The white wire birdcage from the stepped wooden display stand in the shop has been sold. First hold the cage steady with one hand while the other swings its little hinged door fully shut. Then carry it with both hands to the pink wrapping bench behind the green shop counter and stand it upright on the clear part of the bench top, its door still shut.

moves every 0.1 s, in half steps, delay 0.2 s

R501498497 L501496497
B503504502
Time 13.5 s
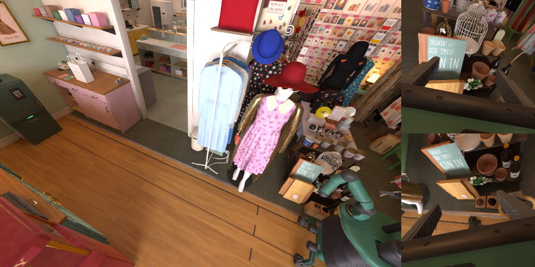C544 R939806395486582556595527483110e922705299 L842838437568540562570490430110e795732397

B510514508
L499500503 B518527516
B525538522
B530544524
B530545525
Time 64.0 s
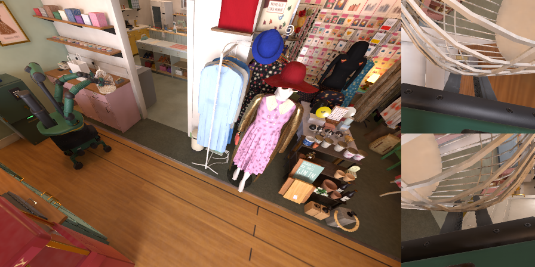C544 R182761767547548574524412542023e120743644 L131761803556548568468588465023e021753741

B499502504
B499504508
B497506512
B496508516
B495510520
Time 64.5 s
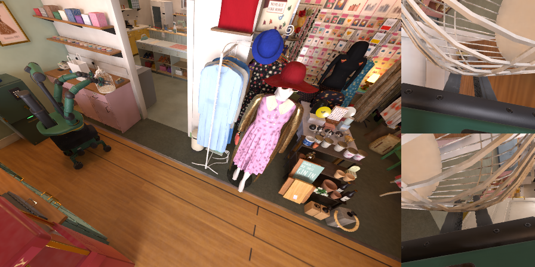C544 R177761771544548576523412542023e119743647 L125761806554548569469588464023e017753741

B494512522
B494513524
B494513526
B494513527
B493513526
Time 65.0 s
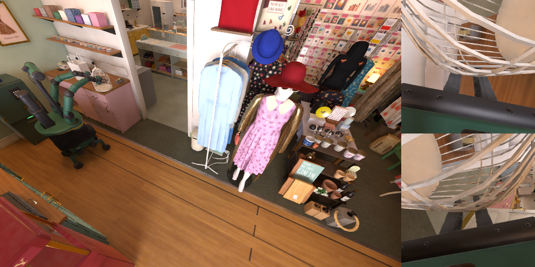C544 R159761783538548579519412544023e111743655 L105761814548548573472588461023e002753740

B493513525
B494512523
B495511521
B496509518
B497507514
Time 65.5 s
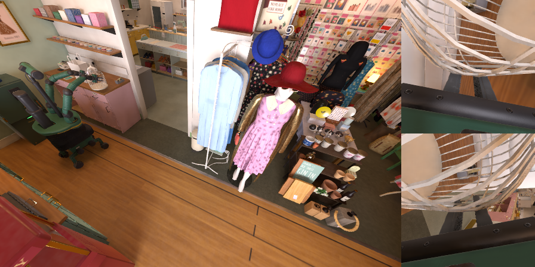C544 R139761794531548582515412545023e103743662 L082761820542548578476588459023e000753737

B498505509
B499502505
hold
hold
hold
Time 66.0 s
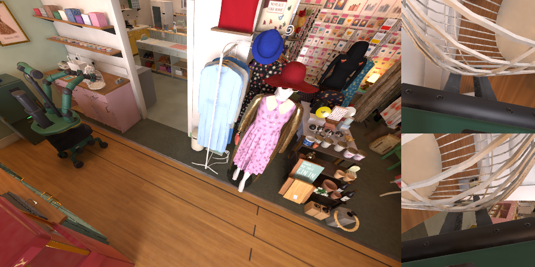C544 R132761798528548583513412546023e100743665 L074761822539548579477588458023e000753736

hold
hold
R471490508 L522492484
R465494525 L519494499
R458498546 L515500520
R451504568 L507506543
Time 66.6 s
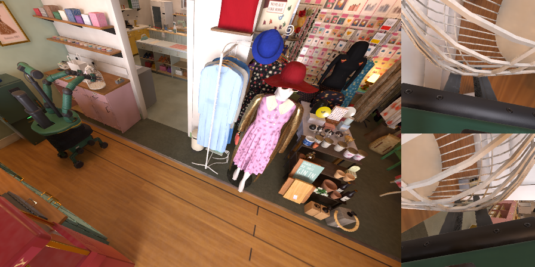C544 R132761799529548583514412546023e101744666 L074761823539547579477588458023e000754737

R448506583 L502508558
R446506590 L497508564
R447508587 L497508566
R451508581 L497510560
R458510570 L499510550
